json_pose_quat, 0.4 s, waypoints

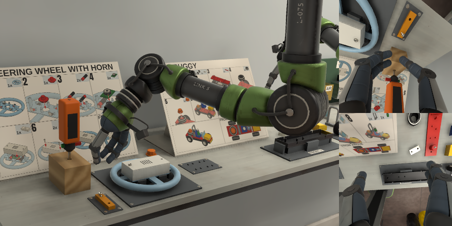R 619 -139 193, 14 5 -99, 30 -95 0, 126, tips 0 -75 146, 12 74 147, -12 74 147. L 320 527 101, 25 25 -94, -61 79 5, 15, tips 0 17 146, 12 -16 146, -12 -16 147. Base. Camera -691 721 524, 90 -32 -28, -31 -95 7
{"right": {"position": [0.619, -0.139, 0.193], "rotation": [0.012, -0.985, -0.153, -0.073], "gripper": 0.126, "thumb": [0.000, -0.075, 0.146], "index": [0.012, 0.074, 0.147], "middle": [-0.012, 0.074, 0.147]}, "left": {"position": [0.320, 0.527, 0.101], "rotation": [0.160, -0.316, 0.932, 0.080], "gripper": 0.015, "thumb": [0.000, 0.017, 0.146], "index": [0.012, -0.016, 0.146], "middle": [-0.012, -0.016, 0.147]}, "base": [0.000, 0.000, 0.000]}

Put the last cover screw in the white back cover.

{"right": {"position": [0.618, -0.139, 0.193], "rotation": [0.013, -0.985, -0.153, -0.073]}, "left": {"position": [0.307, 0.535, 0.096], "rotation": [0.033, -0.181, 0.983, 0.002], "index": [0.012, -0.015, 0.147]}}
